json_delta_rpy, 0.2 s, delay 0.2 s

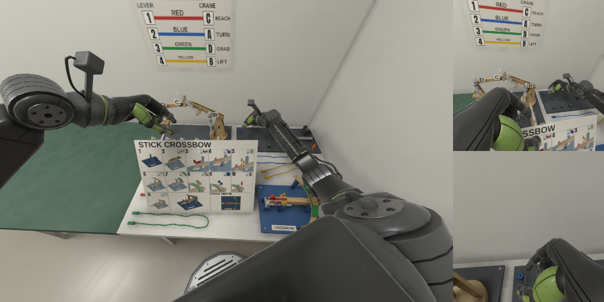R 653 -392 102, 46 42 -78, 68 -73 1, 14, tips 15 26 124, 15 67 125, 6 43 74, -10 40 66, -21 39 60. L 451 -26 364, -23 -62 -75, -94 34 1, 19, tips 15 -23 124, 15 -71 126, 6 -43 74, -10 -40 66, -21 -39 60. Base. Head -24 49. Camera 95 -33 626, 60 -27 -75, -41 -91 0

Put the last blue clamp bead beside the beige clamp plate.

{"right": {"position": {"x": 5.2, "y": -7.6, "z": -14.3}, "grip": 0.15}, "left": {"position": {"x": 0.0, "y": -0.4, "z": 0.0}}}
